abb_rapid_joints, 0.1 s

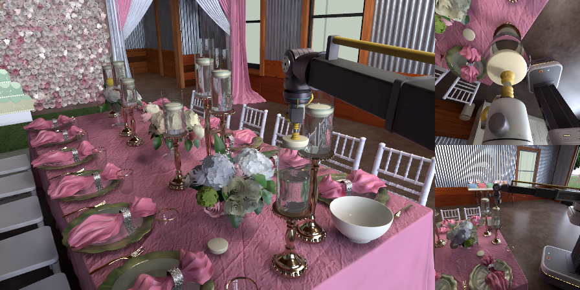R joints -27 94 161 222 0 -94 26, 820 384 422, 0 0 -100, 0 -100 0, 0. Torso joints 604. Camera -12 417 711, 92 19 -35, 19 -98 -4
MoveAbsJ [-26.5,94.2,160.8,222.0,0.0,-94.2,26.4], vmax, fine, tool0;
g_MoveTo 0.0;
Set_torso [604.2];

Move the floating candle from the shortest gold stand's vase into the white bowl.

MoveAbsJ [-26.5,96.0,162.3,223.0,0.0,-96.0,26.4], vmax, fine, tool0;
